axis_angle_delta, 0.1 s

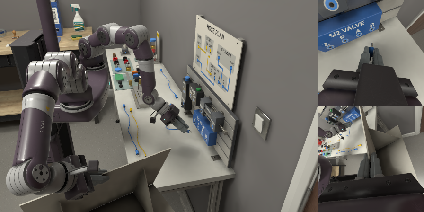R 224 -589 309, 49 61 -62, 36 -79 -49, 7. L 512 -88 108, 72 -23 -65, -39 -92 -10, 13. Base. Camera 367 -1121 847, 2 86 -51, 100 -2 0

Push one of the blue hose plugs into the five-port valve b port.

right position: 0.0 0.0 0.1; rotation: 1.00 0.06 0.07 0.3; gripper: 0.0
left position: 0.3 -2.0 -0.3; rotation: -0.15 0.08 0.99 12.5; gripper: 0.0
